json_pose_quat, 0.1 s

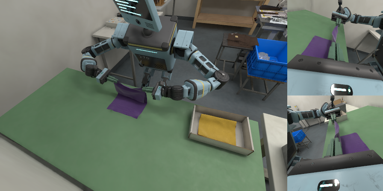R 476 -103 145, -1 98 -18, 100 0 -6, 3. L 478 113 143, 2 -98 -19, -100 -3 7, 2. Base. Camera 1030 388 751, -60 -31 -73, -41 91 -5
{"right": {"position": [0.476, -0.103, 0.145], "rotation": [0.468, -0.556, -0.531, -0.436], "gripper": 0.003}, "left": {"position": [0.478, 0.113, 0.143], "rotation": [0.460, 0.570, -0.521, 0.439], "gripper": 0.002}, "base": [0.000, 0.000, 0.000]}

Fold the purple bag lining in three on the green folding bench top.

{"right": {"position": [0.475, -0.103, 0.145], "rotation": [0.465, -0.544, -0.539, -0.445], "gripper": 0.006}, "left": {"position": [0.476, 0.113, 0.143], "rotation": [0.458, 0.558, -0.529, 0.447], "gripper": 0.005}}
